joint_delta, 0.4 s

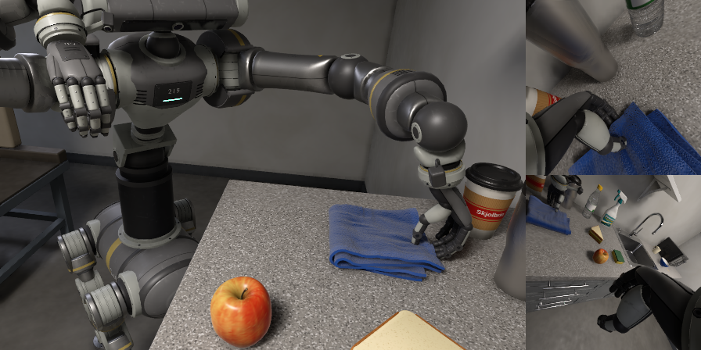R joints 152 76 -78 142 -85 95 -114, 487 -230 1113, 0 0 -100, 100 0 0, 40, tips 13 13 104, 18 66 105, 3 66 105, -10 66 102, -23 68 92. L joints 126 22 -100 53 84 -83 75, 824 174 931, -26 -25 -93, -68 -63 36, 30, tips 12 -18 105, 18 -61 105, 3 -61 105, -11 -61 102, -23 -63 92. Torso joints 139. Camera 1056 -369 1300, -70 56 -44, 61 79 4

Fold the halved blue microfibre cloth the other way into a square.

R500500500500500500500501t500500500i500501500m500500500r500500500l500500500 L500502500508499499506486t500493500i500508500m500508500r500508500l500508500
